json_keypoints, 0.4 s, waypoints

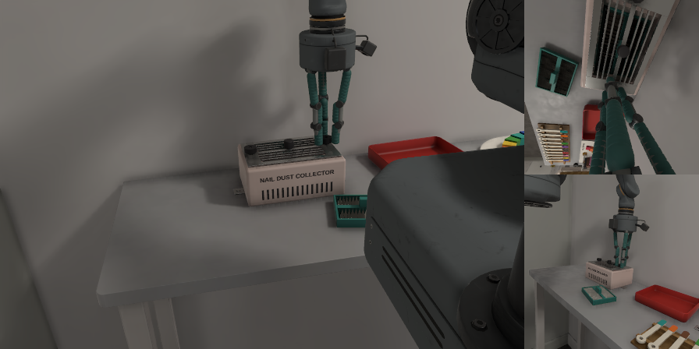R 590 94 101, 0 0 -100, 54 84 0, 23. Camera -187 321 417, 89 -11 -44, -15 -99 -5
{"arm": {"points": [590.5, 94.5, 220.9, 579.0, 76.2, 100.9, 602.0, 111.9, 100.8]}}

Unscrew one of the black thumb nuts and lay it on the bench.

{"arm": {"points": [590.6, 94.6, 222.8, 575.1, 70.0, 102.9, 606.2, 118.3, 102.7]}}
